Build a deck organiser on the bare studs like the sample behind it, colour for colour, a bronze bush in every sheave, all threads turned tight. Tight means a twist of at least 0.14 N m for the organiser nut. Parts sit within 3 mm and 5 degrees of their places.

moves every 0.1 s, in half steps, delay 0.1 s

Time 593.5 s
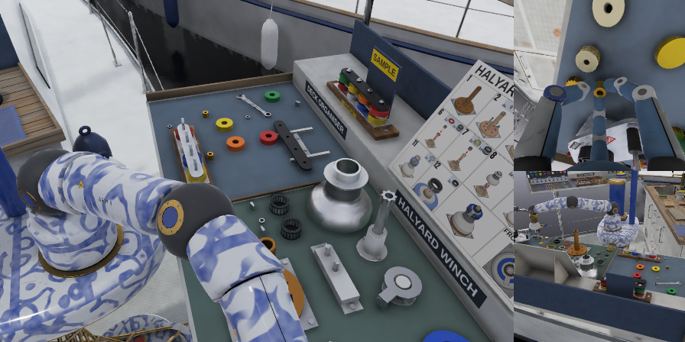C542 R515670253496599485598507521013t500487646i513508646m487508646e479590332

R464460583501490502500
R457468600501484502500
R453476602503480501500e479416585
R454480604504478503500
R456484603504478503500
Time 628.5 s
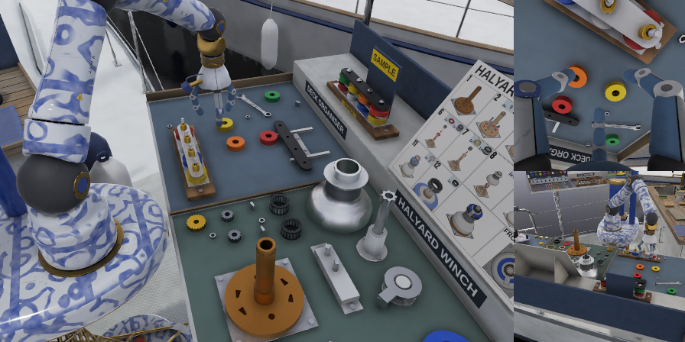C542 R471654488499600499469501595078t500453647i539523647m459524647e427554431

R580526504502464499500
R580526504501464497500
R580526504501464497500
R578526505502464499500
R575524504502468499500
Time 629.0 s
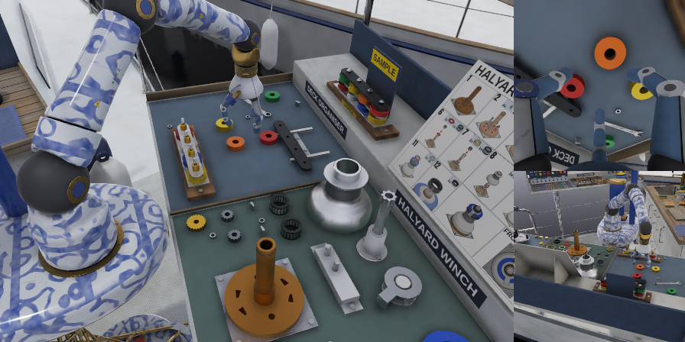C542 R493661489500600499439501580081t500452647i542524647m458525647e442565436

R561520502502478499500
R543514502502490499500
R523506502
hold
hold
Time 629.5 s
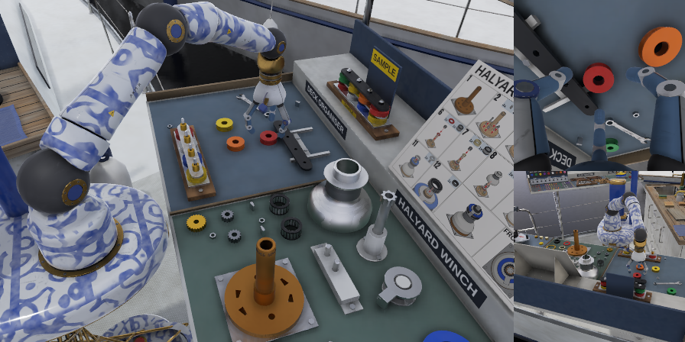C542 R507666489499600500427500568081t500451647i542524647m458525647e453574436

hold
R500522500500498500500t500505500i496498500m504497500
R498542501
R500544500t500505500i496497500m504497500
R500530500t500505500i495497500m504497500
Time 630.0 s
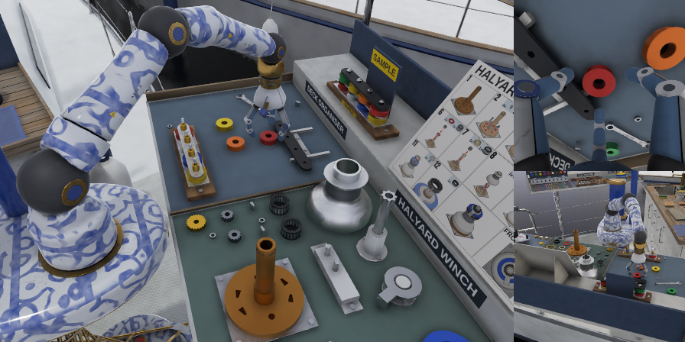C542 R507671490499600500426500567076t500455647i540523647m460523647e453576437

R499516498t500505500m504497500
Rt500505500i495497500m505497500
Rt500506500i495497500m505498500
Rt500506500i495497500m505498500
Rt500506500i495497500m505497500
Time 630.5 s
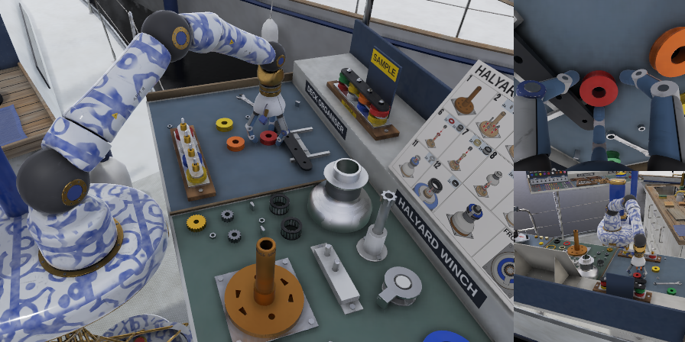C542 R507675490500600500426500567062t500462647i534519647m466519647e454578438

Rt500506500i495497500m505497500
Rt500506500i495497500m505497500
Rt500506500i495497500m505497500
R500492500t500502499i498499499m502499499
R500480500499502498500t500505498i492496497m507496497
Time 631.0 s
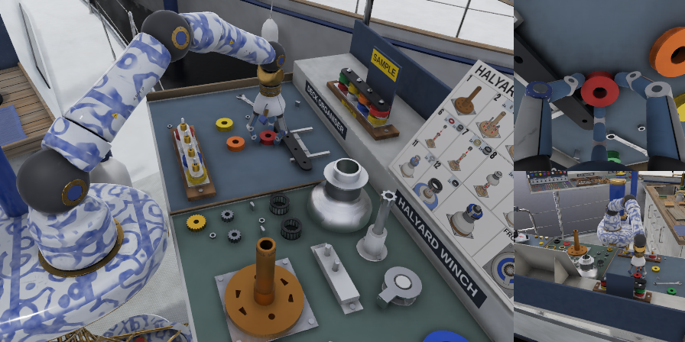C542 R507675490500600500426500567048t500470647i528516647m471517647e454578438

R498460496499506498500t500510496i487493495m512492495
R491442491500512500500t500512496i485491494m515491494e480466492
R474438473500522500500e463444482
R451446452500530500500m514492495
R437458437500534500500
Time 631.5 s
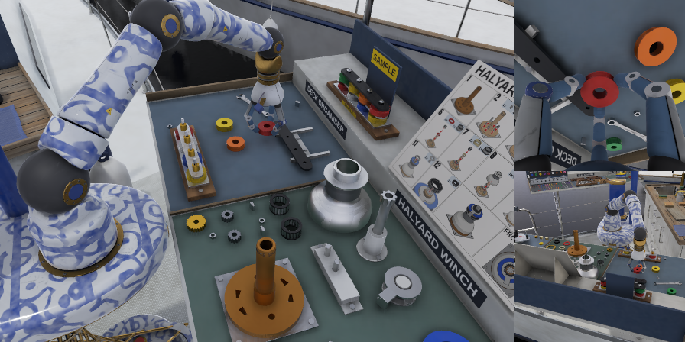C542 R504664487500600500433500574046t500470647i527515646m473516646e449570436

R432470431498536501500
R428476428499536503500
R427476426499536503500
R429476425498534501500
R428480428498534501500e444450447
